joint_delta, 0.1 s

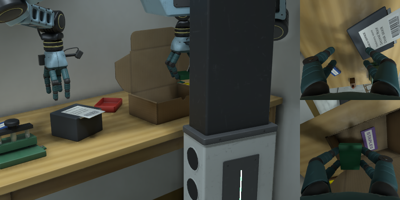R joints 24 32 -53 117 39 -103 -26, 352 -111 936, 0 -1 -100, 7 100 -1, 45, tips 19 -30 131, 19 31 131, -19 31 131, -19 -30 131. L joints 8 71 -35 116 61 -76 40, 360 334 924, 0 -1 -100, -100 -5 0, 71, tips 19 43 131, 19 -44 131, -19 -43 131, -19 43 131. Torso joints 842. Base. Camera -956 578 1274, 88 -38 -28, -40 -92 -2

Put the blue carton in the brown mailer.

R541423435445483505436485t500507499i500487497m500487497r500512497 L514493523389530514503501t500501500i500500500m500500500r500500500 B500500500
